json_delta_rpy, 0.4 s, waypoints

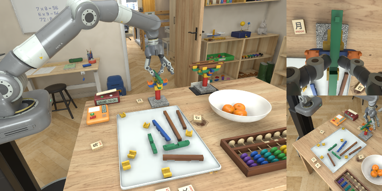R 764 119 204, 5 -3 -100, 96 -27 5, 10, tips 0 -17 175, 30 96 176, 0 16 177, -30 94 176. Base. Camera 276 -743 552, 37 81 -45, 89 -44 -7

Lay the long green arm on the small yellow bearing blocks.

{"arm": {"position": {"x": 3.1, "y": 2.8, "z": -8.2}, "rotation": {"roll": 0.1, "pitch": -0.6, "yaw": 0.2}, "grip": 0.00, "thumb": {"thumb_x": 0.0, "thumb_y": 17.5, "thumb_z": -7.7}, "index": {"index_x": 0.0, "index_y": -0.4, "index_z": 0.2}, "middle": {"middle_x": 0.0, "middle_y": -24.2, "middle_z": -12.1}, "ring": {"ring_x": 0.0, "ring_y": 0.1, "ring_z": -0.1}}, "base": {"forward": 0.1, "left": 0.0, "turn_left": 0.0}}
